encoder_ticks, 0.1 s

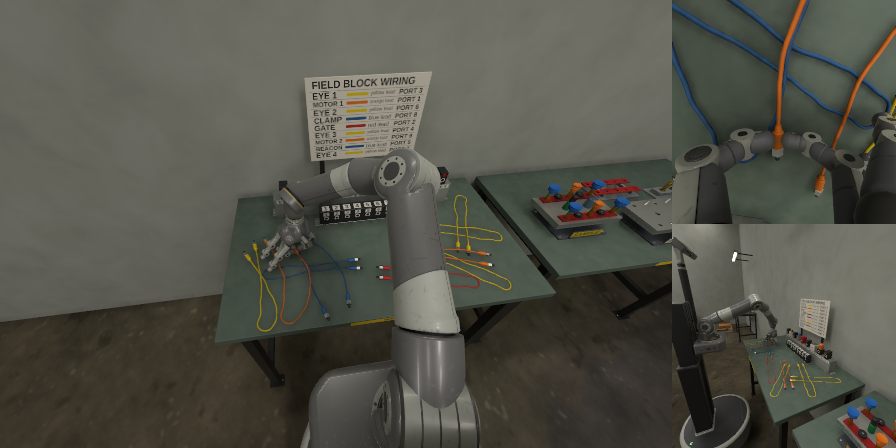R joints 13 60 46 89 -60 55 -84, 638 222 8, 0 13 -99, -45 89 11, 6, tips 0 -23 157, 30 116 164, 0 6 160, -30 115 165. Torso joints 796. Base. Head -8 47. Camera 18 145 815, 67 -9 -73, -14 -99 0
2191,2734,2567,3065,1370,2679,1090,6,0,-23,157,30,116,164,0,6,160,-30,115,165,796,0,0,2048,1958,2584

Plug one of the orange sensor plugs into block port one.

2193,2733,2570,3067,1374,2680,1088,0,0,-16,155,30,112,167,0,-4,154,-30,111,168,796,0,0,2048,1958,2584
